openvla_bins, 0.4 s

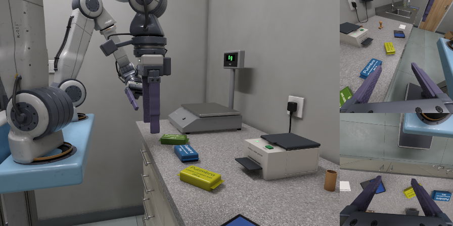R -40 19 508, 0 98 20, -25 -20 95, 80. L -87 -19 894, 40 67 -62, -80 -8 -60, 80. Camera 353, 0 -98 -20

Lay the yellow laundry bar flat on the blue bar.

128 128 128 128 128 128 255 174 159 75 152 117 137 255
